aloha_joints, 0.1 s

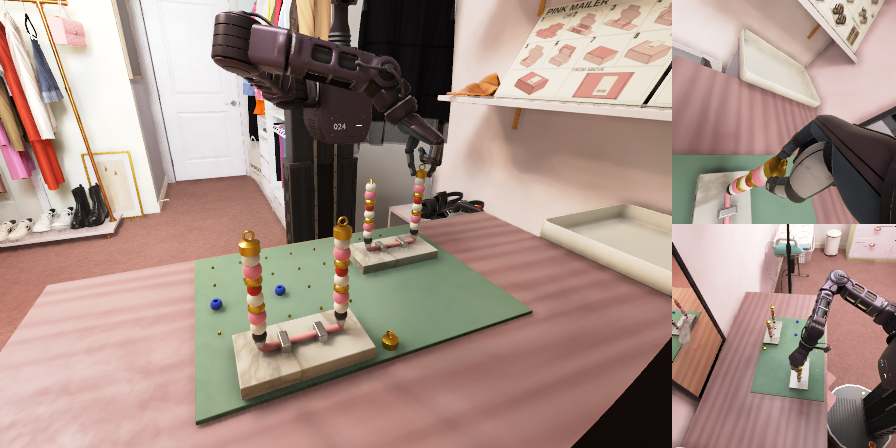R joints 109 36 -108 115 79 -46 37, 470 0 199, 1 0 -100, 65 76 0, 11, tips 12 22 105, 14 53 106, 6 38 63, -8 35 56, -17 33 50. Torso joints 660. Base. Camera 992 -434 370, -83 38 -41, 41 91 1
[1.899, 0.630, -1.887, 2.016, 1.374, -0.798, 0.648, 0.14, 0.012, 0.022, 0.105, 0.014, 0.053, 0.106, 0.006, 0.038, 0.063, -0.008, 0.035, 0.056, -0.017, 0.033, 0.050, 0.660, 0.000, 0.000, 0.000]

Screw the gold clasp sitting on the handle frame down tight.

[1.899, 0.630, -1.887, 2.018, 1.373, -0.799, 0.651, 0.14, 0.015, 0.020, 0.105, 0.012, 0.056, 0.106, 0.006, 0.038, 0.062, -0.008, 0.035, 0.056, -0.017, 0.033, 0.050, 0.660, 0.000, 0.000, 0.000]
